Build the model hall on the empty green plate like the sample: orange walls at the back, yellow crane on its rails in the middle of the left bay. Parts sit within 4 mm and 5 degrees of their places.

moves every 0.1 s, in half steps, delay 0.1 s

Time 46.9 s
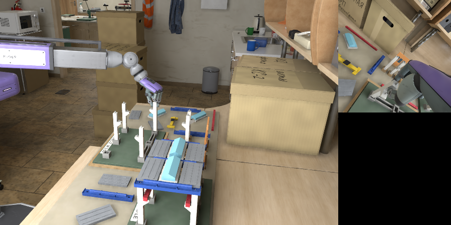C523 R488621568500600499597500476000t517534622i517559622m507533570r492529564l483531556e436569566

hold
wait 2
R498494499
R498490499
R498488499
R497492497
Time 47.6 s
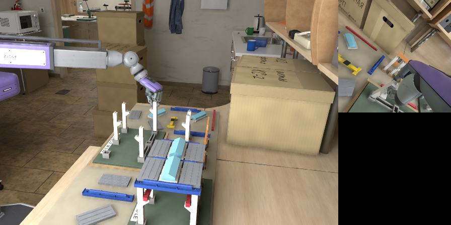C523 R488621569500600499597500476000t517534622i517559622m507533570r492529564l483531556e436568566

hold
hold
hold
R498498499500498500500
R498500499497492501500
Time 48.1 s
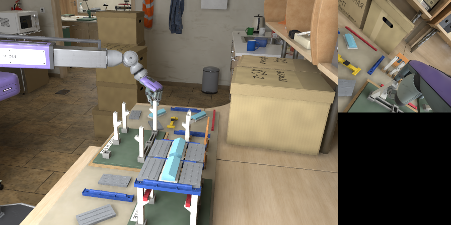C523 R488620568500600499597500476000t517534622i517559622m507533570r492529564l483531556e435568566

R497504497497488501500
R497506497
R496510499
R498510499t501515494
R498510499
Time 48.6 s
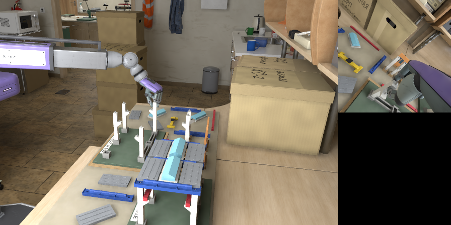C523 R488622568499600498598500482000t517534622i517559622m507533570r492529564l483531556e435569565

R498510499
R498512499
R498512499
R498510499
R496508499
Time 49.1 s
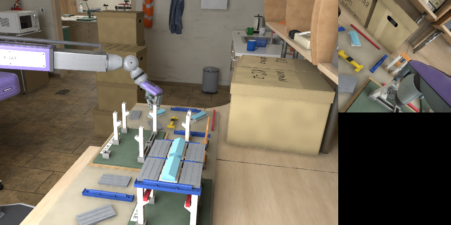C523 R488625568499600498598500482000t516534622i517559622m507533570r492529564l483531556e436572565

R496506499
hold
hold
Rt502514495i501485495
Rt501506498i500493498r500500499
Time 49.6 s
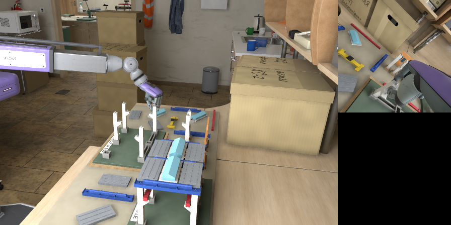C523 R488627568500600498598500482000t516534622i517559622m507533570r492529564l483531556e435573565

Rt500499500i501500500r500500501l501500500
Ri501501500r499500500l499500500
Rr500500499l499500500
Rt500499500i500501500r500500499l500500501
R499498497t500496500i500503501l501500500
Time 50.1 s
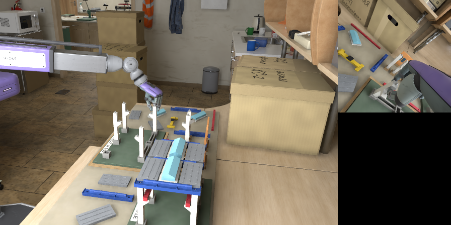C523 R488627568499600498598500482000t516532622i517561622m507533570r492529564l482531556e435573565

R497486490t500492500i499509501m500502505r500501506l500501504
R494470476t499494500i498508501m500501511l500500508
R490458447m499501511l500501510
R485456417m499502511r499501504l500500506
R482458390r499501503
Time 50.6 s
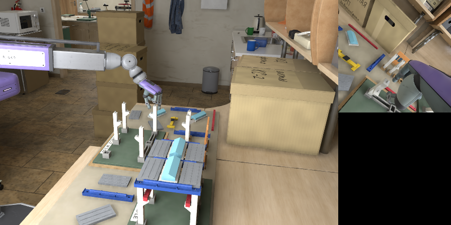C523 R487621562500600498598500482012t515525622i515570623m507534580r492530571l482531564e435570561

R483460382m500501503r499501503l500501502
R486464379m500501502r500501503l500501502
R491468379m500501502r500501503l500501502
R497468379501500498500r500501503l500501502
R502470377r500500503l501500504
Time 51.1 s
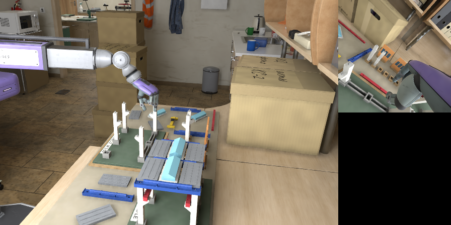C523 R484613534500600498598500482014t515525622i515570623m506536586r491531576l482532567e431562538

R506474376
R512476378500500500500r500500501l500500501
R517476378l500500501
R521478377
R524482376500500500500
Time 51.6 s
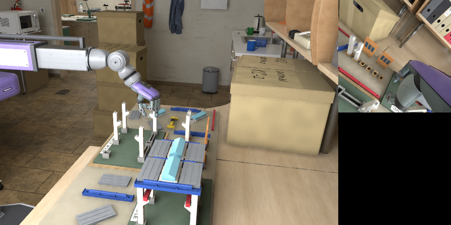C523 R487607505500600499598500482014t515525622i515570623m506536587r491531578l482532570e433557513

R525484377
R527486378
R528488380501500498500
R526494392
R519502411
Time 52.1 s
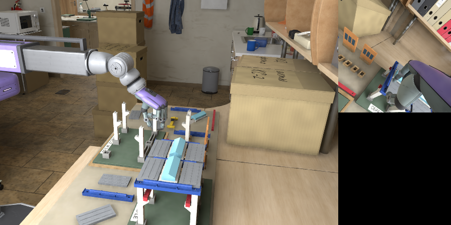C523 R494605476500600500598500483014t515525622i515570623m506536587r491532579l482532570e441555488

R511504444
hold
hold
R498498499
R498498499
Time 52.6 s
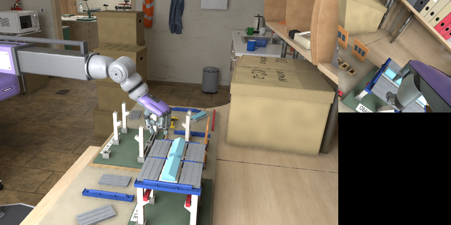C523 R496605467500600500598500483014t515525622i515570623m506536587r491532579l482532570e444555477

B500501500
B500506500
B500516500
B500527501
B500536501
B500544501
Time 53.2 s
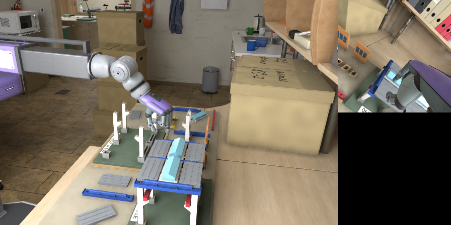C523 R498605472500600500598500483014t515525622i515570623m506536587r491532579l482532570e446555483

B500553501
B500560501
B500564502
B501569502
B501571502
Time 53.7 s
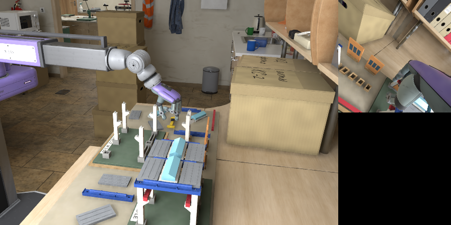C523 R506605500500600500599500483014t515525622i515570623m506536587r491532579l482532570e455555510

B500572501
B500571501
B500569502
B500564502
B500559501
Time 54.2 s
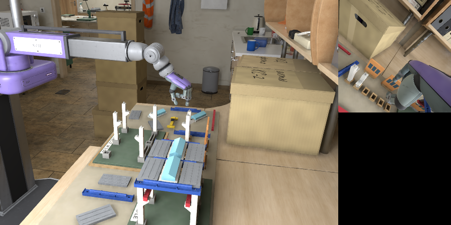C523 R518605537500600500599500484014t515525622i515570623m506536587r491532579l482532570e466555546

B500553501
B500546501
B500538501
B500528501
B500517501
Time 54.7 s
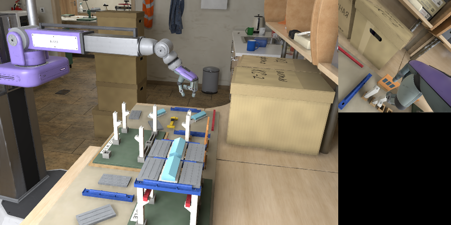C523 R526605563500600500599500484014t515525622i515570623m506536587r491532579l482532570e474555572

B500507500
hold
hold
hold
hold
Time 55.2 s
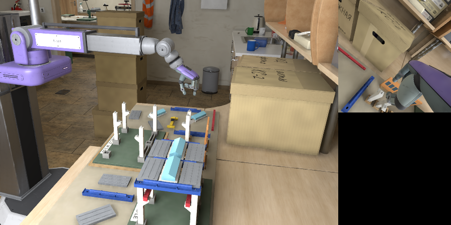C523 R527605567500600500599500484014t515525622i515570623m506536587r491532579l482532570e475555576

R498520495
R498546489500502500500
R498578482
R498592482
R498588489
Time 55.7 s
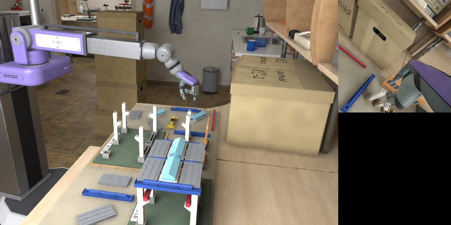C523 R527613565500600500599500483014t515525622i515570623m506536587r491532579l482532570e475562575

R498572495500500500500t500502500i500497500
R498548499t500501500i500496500
R496530499t501506499i501492499m500499499r500499498l501500499
R498512499t500501500i500499500m501500500r500500499l500501500
R498504499t500501500i500499500m500501500
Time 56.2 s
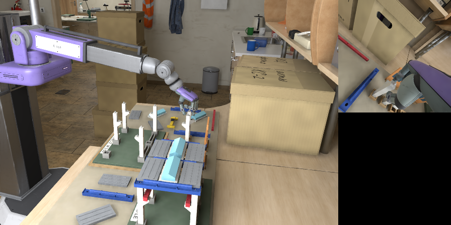C523 R527629564500600500599500483010t515526622i515566623m506536587r491531578l482532570e476576573

Rt500505499i500495499m500500499r500500498l501500500
Rt499500500i500499500m499500500r499500500l500500501
Rt499503501i500497500r500499500
Rt500503501i501497500m500500501r500500501
hold
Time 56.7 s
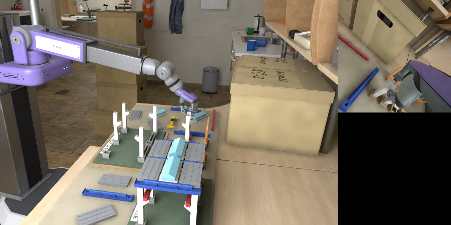C523 R527630564500600500599500483005t515529622i516563622m506536586r491531578l482532570e476577573

Rt500506500i500495499
Rt500504498i500497499r500500499l501500500
Rt501510496i501491497m500499497r500499496l501500498
Rt502516493i502485495m500498496l502499496
Rt502517494i503484495m500498496r500499496
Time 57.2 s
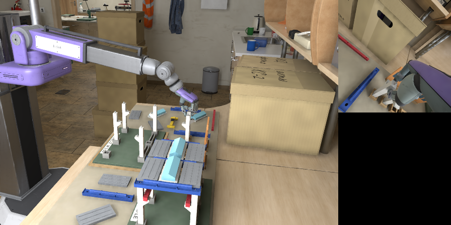C523 R527630564500600500599500483000t515533622i516560622m506536586r491531578l482532570e476577573

Rt502516494m500498496r500499496l502499496
Rm500498496r500499496l502499496
Ri502484495m500499496r500499496
Rm501499496r500499496l501499496
Rm501499496r500499496l500500497
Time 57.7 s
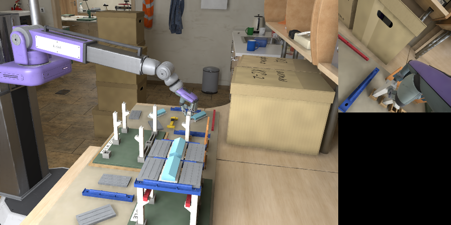C523 R527630564500600500599500483000t515533622i517559622m506533580r492530573l484530563e476577573

R497496501m500499496r500499496l500500497
R497494501m500499496r500499496l500500498
R498490499m500499496r500499496l500500498
R498484499
R498472499m500500497r500500497l501501499
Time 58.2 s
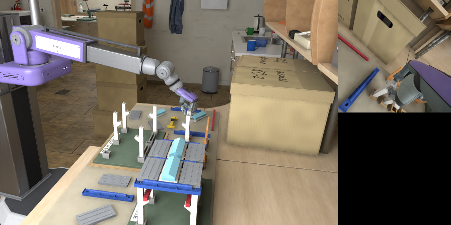C523 R527630564500600500599500483000t515533622i516559622m507532574r492528568l483530559e476576573

R498452499
R498418499
R494392498t503516494m500501498r500500497
R483384494
R465396485
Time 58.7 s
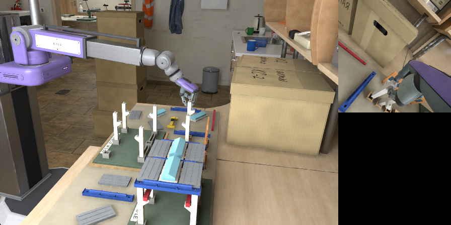C523 R527616564500600500599500483000t515533622i516559622m507532571r492528566l484531557e475564573

R438418472
R412440460
R392458452
R384472450
R382484451
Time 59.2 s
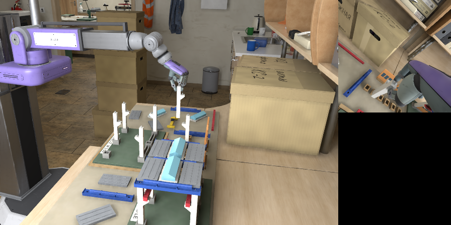C523 R512597557500600500599500483000t515533622i516559622m507532570r492528565l484531557e460549568

R381490448
R380496450
R381500448
R383506447499502502500
R384510445
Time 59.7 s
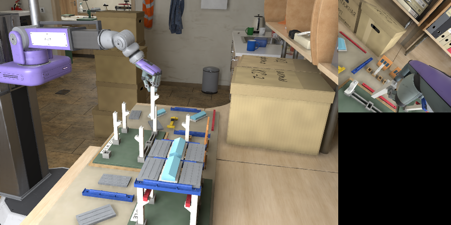C523 R484596545501600500599499483000t515533622i516559622m507532570r492528565l484531557e434547560

R385516443
R388522440
R393530433
R399540429
R411550430
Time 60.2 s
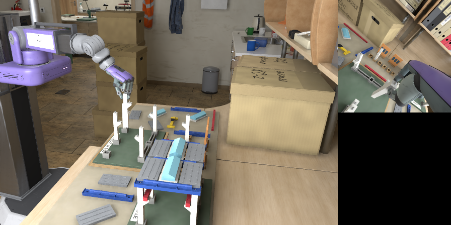C523 R457600531500600500598500482000t515533622i516559622m507532570r492528565l484531557e411551549

R422562434
R442566446
R462560464
R483546483
R494530493500500500500
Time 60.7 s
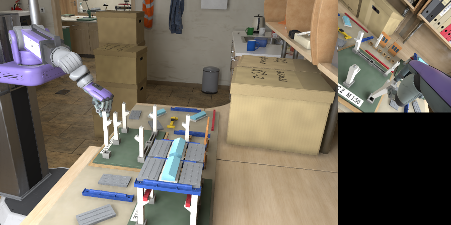C523 R440614517500600500598500482000t515533622i516559622m507532570r492528565l484531557e397563538

hold
R500504500
R499498502
hold
hold
hold
